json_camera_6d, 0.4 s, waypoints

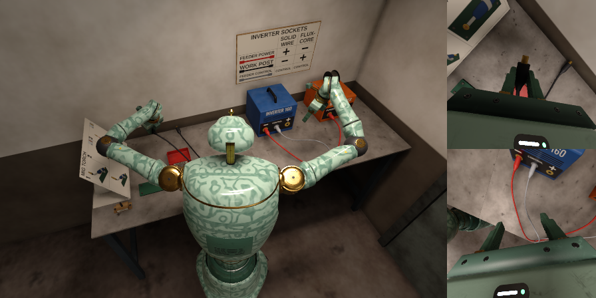R 433 -173 1342, -21 52 82, 59 -61 54, 76. L -399 -102 1464, -27 45 85, 65 -57 51, 23. Base. Camera 2020, -3 -67 -74
{"right": {"position": [0.433, -0.173, 1.342], "rotation": [-0.780, -0.600, 0.178, 0.588, -0.605, 0.536], "gripper": 0.076}, "left": {"position": [-0.399, -0.102, 1.464], "rotation": [-0.712, -0.687, 0.144, 0.650, -0.568, 0.505], "gripper": 0.023}, "base": [0.000, 0.000, 0.000]}

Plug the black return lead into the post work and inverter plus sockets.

{"right": {"position": [0.433, -0.173, 1.342], "rotation": [-0.780, -0.600, 0.178, 0.588, -0.605, 0.536], "gripper": 0.076}, "left": {"position": [-0.368, -0.116, 1.475], "rotation": [-0.723, -0.677, 0.139, 0.638, -0.578, 0.509], "gripper": 0.000}, "base": [-0.001, 0.008, 0.035]}
